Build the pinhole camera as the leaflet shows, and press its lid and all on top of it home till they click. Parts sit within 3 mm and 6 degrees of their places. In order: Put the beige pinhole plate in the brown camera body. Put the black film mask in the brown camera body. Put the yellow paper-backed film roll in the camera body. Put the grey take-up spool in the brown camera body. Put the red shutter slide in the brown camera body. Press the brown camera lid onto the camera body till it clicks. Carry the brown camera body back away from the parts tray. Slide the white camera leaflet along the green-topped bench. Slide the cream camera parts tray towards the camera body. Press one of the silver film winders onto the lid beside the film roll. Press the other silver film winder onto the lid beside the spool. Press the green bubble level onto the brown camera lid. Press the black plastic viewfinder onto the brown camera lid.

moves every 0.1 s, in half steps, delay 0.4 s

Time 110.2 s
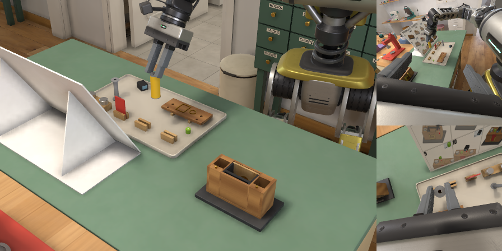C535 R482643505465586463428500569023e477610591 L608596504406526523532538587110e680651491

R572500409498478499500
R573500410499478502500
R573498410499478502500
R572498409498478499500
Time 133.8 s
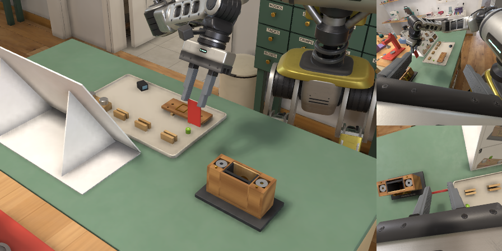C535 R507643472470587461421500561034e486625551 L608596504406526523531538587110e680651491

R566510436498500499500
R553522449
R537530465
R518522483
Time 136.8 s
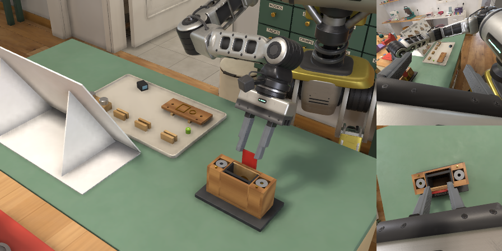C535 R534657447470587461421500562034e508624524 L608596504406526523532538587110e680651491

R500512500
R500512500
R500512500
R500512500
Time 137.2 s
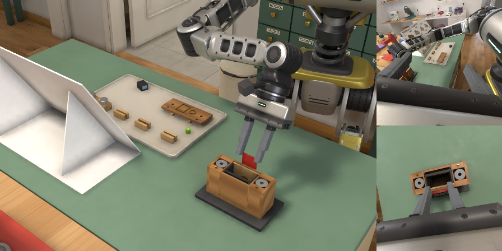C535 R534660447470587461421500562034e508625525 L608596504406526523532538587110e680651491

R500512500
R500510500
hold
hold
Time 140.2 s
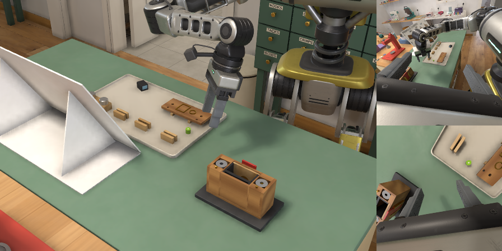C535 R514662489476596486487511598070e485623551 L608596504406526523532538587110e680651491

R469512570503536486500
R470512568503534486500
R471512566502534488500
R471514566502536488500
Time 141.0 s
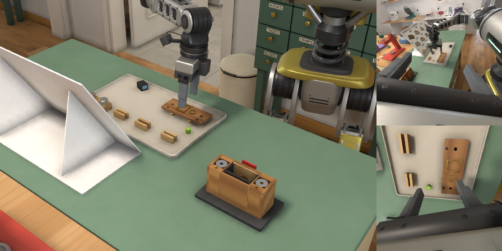C535 R501668518491600498540506591070e477617584 L608596504406526523532538587110e680651492

R491524520
hold
hold
hold
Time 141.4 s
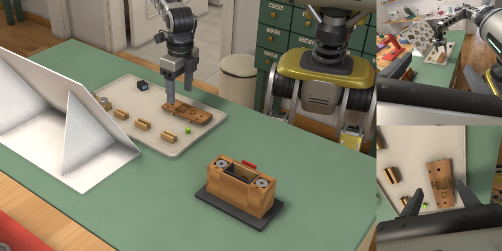C535 R496673530499600500559500581070e478610598 L608596504406526523532538587110e680651492

hold
R498514499
R499526497
R498530499
R498526499
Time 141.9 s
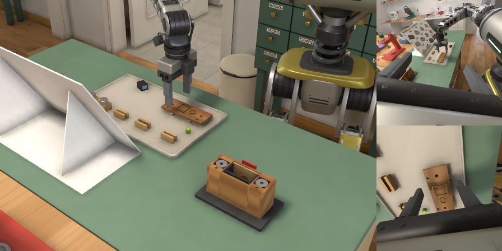C535 R495675532500600500561500579070e479608601 L608596504406526523532538587110e680651492

R500522500
R500518500
R500510500
hold
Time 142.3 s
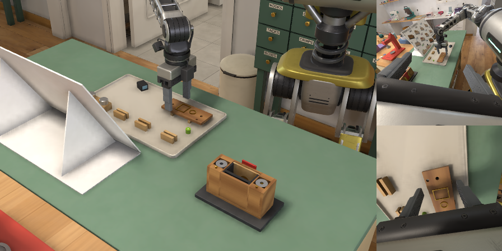C535 R495680531500600500561500579070e479609600 L608596504406526523532538587110e680651492

hold
R500500500500500500460
R500500500500500500460
R500500500500500500460
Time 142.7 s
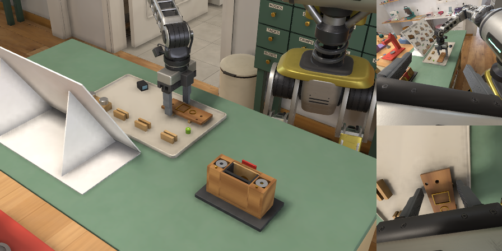C535 R495683531500600500561500579070e479610599 L608596504406526523532538587110e680651492

R500500500500500500490
R500500500500500500490
R500500500500500500490
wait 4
R500480500
R501460498
R501436494
R503422486
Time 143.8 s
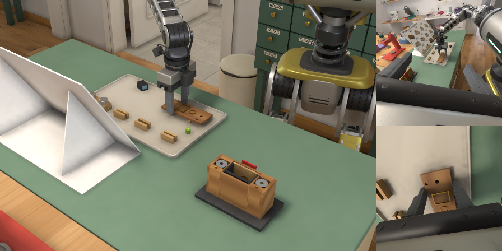C535 R495683531500600500561500579053e479610599 L608596504406526523532538587110e680651492

R511416467
R520422447
R524440426
R528460410
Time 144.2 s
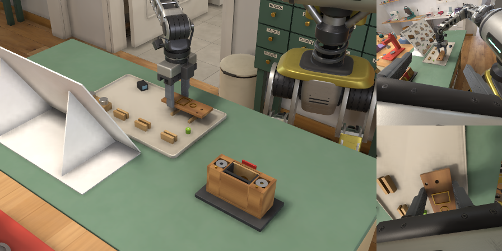C535 R495675531500600500561500579053e479609600 L608596504406526523532538587110e680651492

R533480402
R535492401
R535498401e522514392
R533500400e525494398
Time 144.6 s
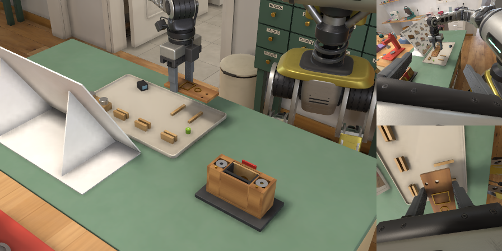C535 R499659520501600500561500579053e477614589 L608596504406526523532538587110e680651492

R534500398e531482401
R534500398e536480408
R533498400
R533500400
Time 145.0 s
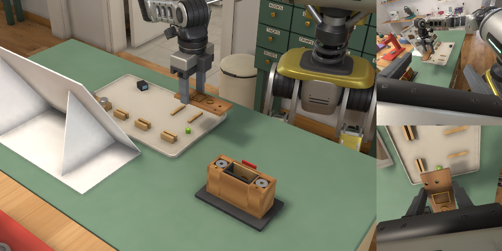C535 R506656500501600501561499579053e480621564 L608596504406526523531538587110e680651492

R533502402
R533502402498502499500
R530506407
R528514415
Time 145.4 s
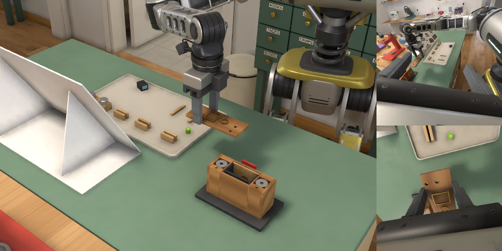C535 R513656478500600501561499579053e488618543 L608596504406526523531538587110e680651491

R522524434
R514530453
R504522475
hold
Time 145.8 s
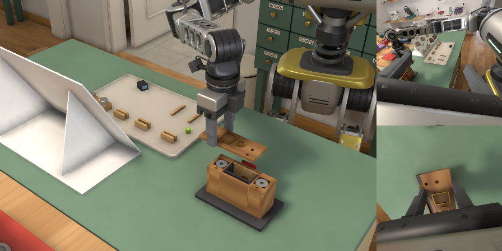C535 R521656458501600501562498579053e503615526 L608596504406526523531538587110e680651491

hold
hold
R500502500
R501506498499500502500
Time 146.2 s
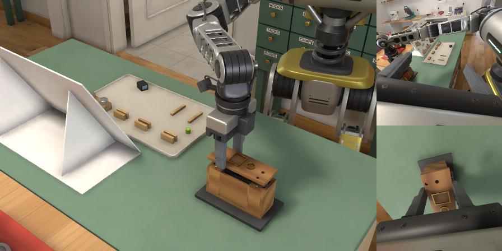C535 R524661447500600501561499579053e514614518 L608596504406526523531538587110e680651491

R499508497
R501510498
R500510500
R500508500
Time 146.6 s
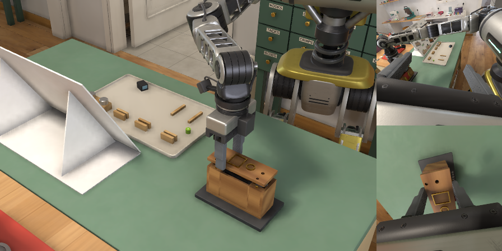C535 R524661447501600500561500579053e514614518 L608596504406526523532538587110e680651491

R500508500
R500510500
R500508500
hold
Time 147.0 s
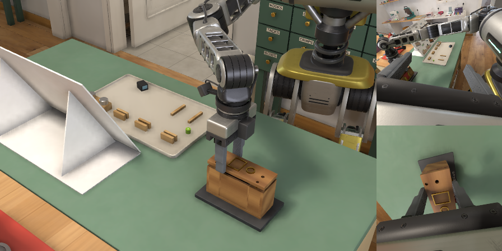C535 R524663447500600500561500579053e514615518 L608596504406526523532538587110e680651491

hold
R500510500
R500516500
R500522500499500502500
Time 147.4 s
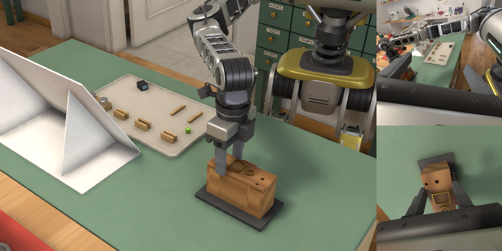C535 R524665447500600500561500579053e514616518 L608596504406526523532538587110e680651491

R500526500
R500528500
R500526500
R500516500
R500506500
R500504500
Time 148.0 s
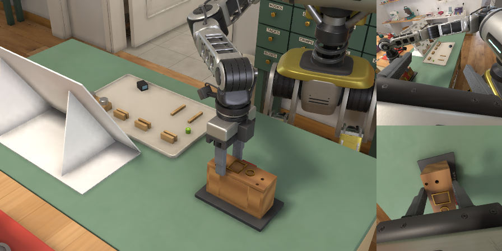C535 R524665447500600499561501579053e514616518 L608596505406526523532538587110e680651492

hold
hold
R500500500
hold
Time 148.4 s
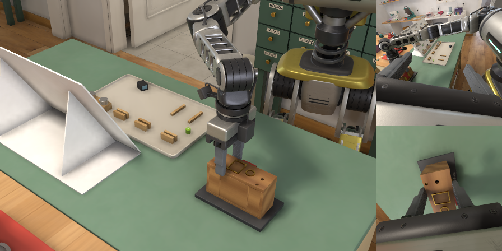C535 R524665447499600499561501579053e514616518 L608596504406526523532538587110e680651491

hold
hold
R500500500500500500511
hold
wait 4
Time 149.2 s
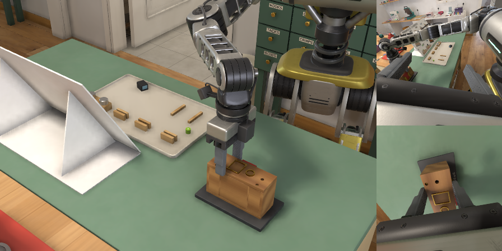C535 R524665447499600499561501579063e514616519 L608596504406526523532538587110e680651491

hold
hold
R501500498
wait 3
R495478504500500500476
R489458512501496503500
R465454536501488507500
R441460564501482510500
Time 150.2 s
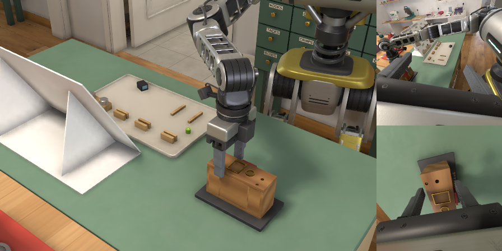C535 R524665447499600499561501579064e514616518 L608596504406526523532538587110e680651491

R425470580502478513500
R425482580501476514500
R427492581501476514500
R426500583503478515500
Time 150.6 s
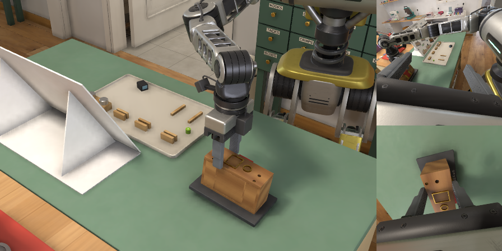C535 R521661450497600500558502581053e510614521 L608596504406526523532538587110e680651491

R424502582505478516500
R427500581505476516500
R427500581505474516500
R426504583505476516500
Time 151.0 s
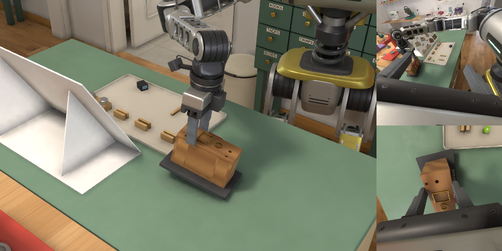C535 R505659466487599500544506590053e493615536 L608596504406526523532538587110e680651491

R424506582505476516500
R421506583505478516500
R421506583505478516500
R421510583504478518500
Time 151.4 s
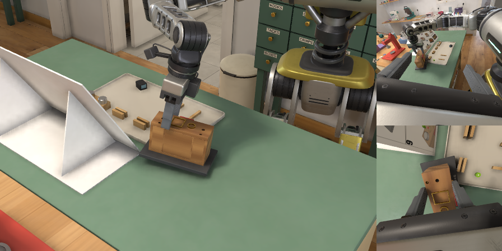C535 R490660483477597499527507596053e483615553 L608596504406526523532538587110e680651491

R422514581505476516500
R421518583505476516500
R420522584508476515500
R422526585509478514500
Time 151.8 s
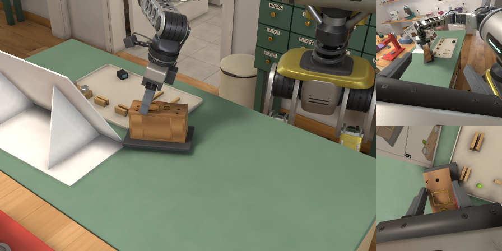C535 R474661500467594497510506599053e477613572 L608596504406525523532538587110e680651491

R424532582509480514500
R430542576509482512500
R445554564510486507500
R459566551508490502500
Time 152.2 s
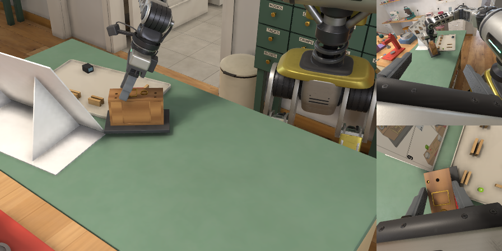C535 R459661516457590490491506599053e477609593 L608596504406525523531538587110e680651492

R474568536507494499500
hold
hold
hold
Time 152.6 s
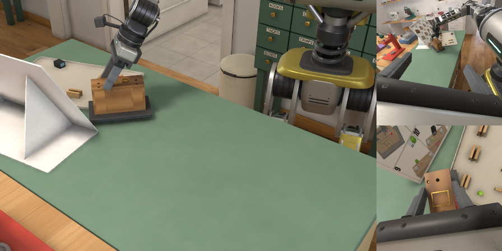C535 R446661528449585486477503597053e481604607 L609596504406525523531538587110e680651492

hold
R490552515507500492500
R493536510505500496500
R496520507502500496500
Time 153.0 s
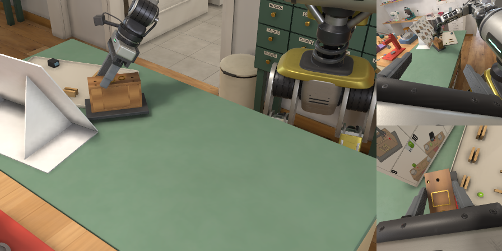C535 R444661530446583484475502597053e482604609 L609597504406525523531538587110e680652492

R498508504501500498500
R499500502500500500500
R500494500
hold
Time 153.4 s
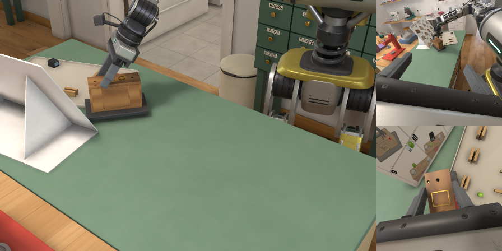C535 R444661530446583485475502597053e482604610 L609597504406525523531538587110e680652492

hold
hold
hold
hold
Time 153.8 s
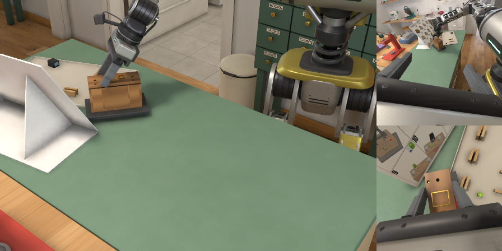C535 R444660531446583484475502597053e482603610 L608596504406526523532538587110e680651491

hold
R498506499
R500508500
R500508500
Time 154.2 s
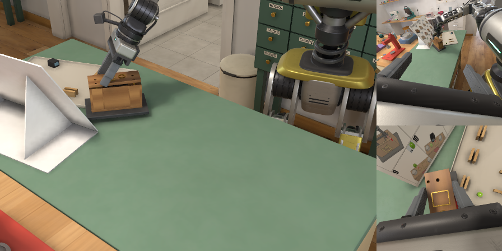C535 R444660531446583484475502597053e482603610 L608596504406526523532538587110e680651491

R498508499
hold
hold
hold
R500512500
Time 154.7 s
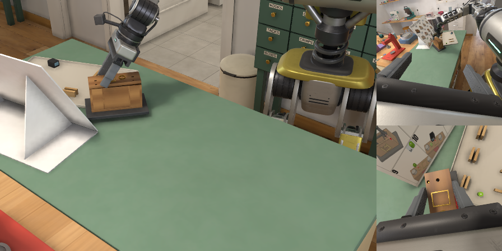C535 R444661530446583484475502597053e482603610 L608596504406526523531538587110e680651491

R500518500
R500524500
R500528500
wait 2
R501520498
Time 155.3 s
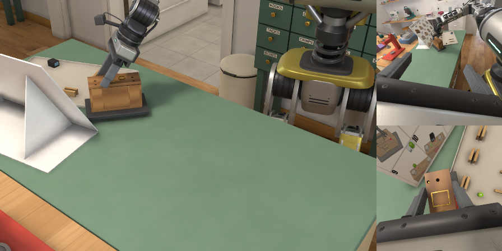C535 R444661530445582484475502597053e482603609 L608596504406525523531538587110e680651491

R502512501
R503510499
hold
hold
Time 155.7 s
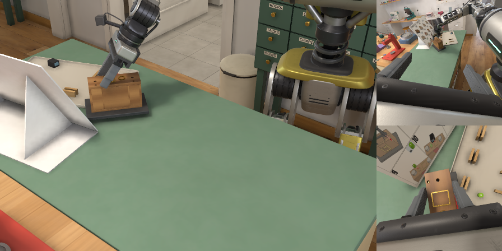C535 R444661530444582484475501597053e482603609 L608596505406525523531538587110e680651492

R500494500500500500500
hold
hold
hold
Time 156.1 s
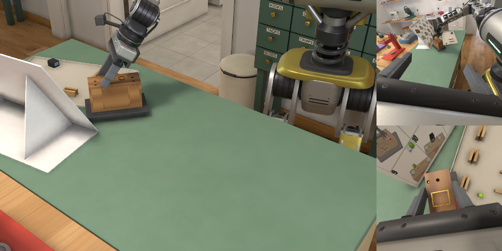C535 R444661530445582485475501597053e482604609 L608596504406526523532538587110e680651491

R502492501
hold
hold
hold
R504492502
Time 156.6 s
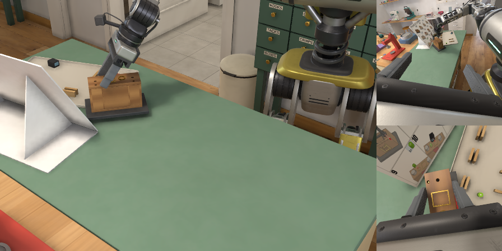C535 R444661530445582485475501597053e482603610 L608596504406526523532538587110e680651491

hold
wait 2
R500500500500500500529
hold
hold
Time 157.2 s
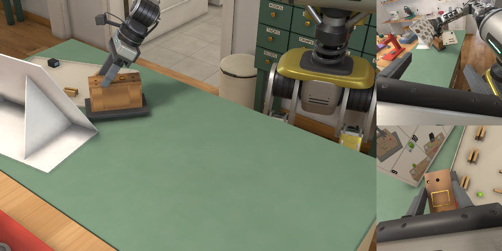C535 R444661531445582485475501597053e482603610 L608596504406526523532538587110e680651491

hold
hold
hold
hold
hold
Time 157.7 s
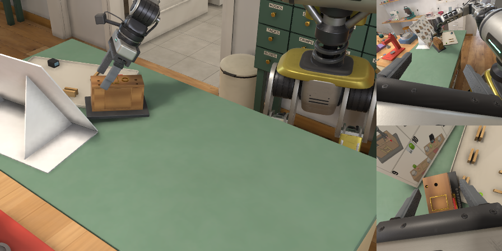C535 R444660531445582485476501597082e482603610 L608596504406526523532538587110e680651491

hold
R500500500499500497500
R501500503 B502500500
R503500506 B504500500
R504502509 B505500500
R504500514 B507500500
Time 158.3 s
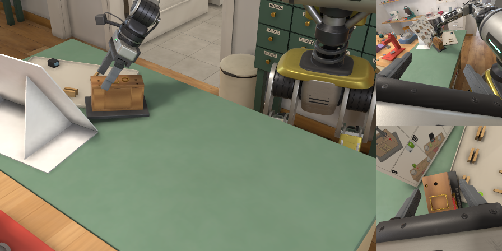C535 R444661531445582485475501597082e482603610 L608596504406526523532538587110e680651491

R505500516 B508500500
R507500517 B509500500
R507500517 B510500500
R506500519 B511500500
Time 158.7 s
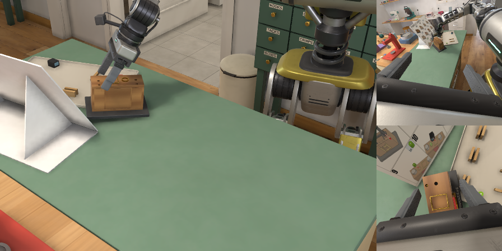C535 R445661530446583484475502597082e482603610 L607596503406526523532538587110e679651490

R507500517 B510500500
R507500517 B509500499
R505500516 B508500499
R504500514 B507500500
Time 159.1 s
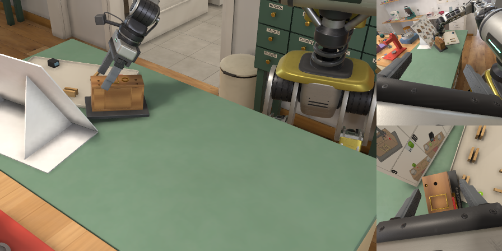C535 R445661531446583485475502597082e482601610 L606596500406526523532538587110e678651487

R504500509 B505500500
R503500506 B504500500
hold
hold
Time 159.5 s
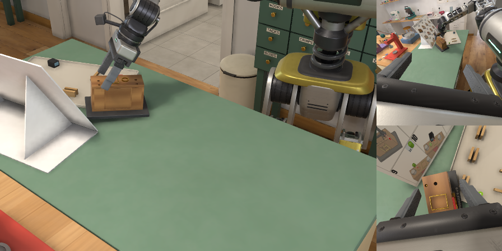C535 R444661531446583485475502597082e483599609 L605596496406526523532538587110e677651483

hold
hold
hold
hold
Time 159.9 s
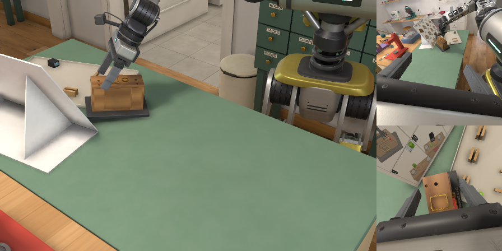C535 R444661530446583485475502597082e483599609 L604596494406526523532538587110e676651481

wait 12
R502514501503500499500
R505526503505502498500
R508532502508502498500
R508532502508502498500
